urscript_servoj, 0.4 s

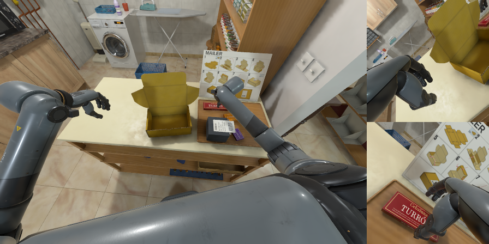R joints 17 39 -18 93 20 -67 40, 632 -349 915, 0 1 -100, 97 -26 0, 77, tips 17 0 124, 28 94 125, 6 93 124, -17 93 121. L joints 8 48 -2 133 50 -81 13, 516 248 1083, 8 -3 -100, -90 42 -9, 26, tips 16 -25 124, 25 -68 125, 6 -68 124, -15 -69 121. Torso joints 735. Base. Head -12 55. Camera 121 -15 1479, 56 -12 -82, -21 -98 0
servoj([0.2985, 0.6747, -0.3122, 1.6246, 0.3502, -1.1683, 0.6908]) # right
rq_move(50) # right
set_thumb([0.017, 0.000, 0.124]) # right
set_index([0.028, 0.094, 0.125]) # right
set_middle([0.006, 0.093, 0.124]) # right
set_ring([-0.017, 0.093, 0.121]) # right
servoj([0.1310, 0.8408, -0.0276, 2.3247, 0.8812, -1.4138, 0.2291]) # left
rq_move(185) # left
set_thumb([0.016, -0.025, 0.124]) # left
set_index([0.025, -0.068, 0.125]) # left
set_middle([0.006, -0.068, 0.124]) # left
set_ring([-0.015, -0.069, 0.121]) # left
set_torso([0.735])
set_base([0.000, 0.000, 0.0000])
set_head([-0.2088, 0.9586])

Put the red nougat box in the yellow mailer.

servoj([0.2912, 0.6661, -0.3196, 1.6079, 0.3335, -1.1437, 0.6972]) # right
rq_move(49) # right
set_ring([-0.016, 0.093, 0.121]) # right
set_base([0.000, 0.000, -0.0002])
set_head([-0.2118, 0.9568])
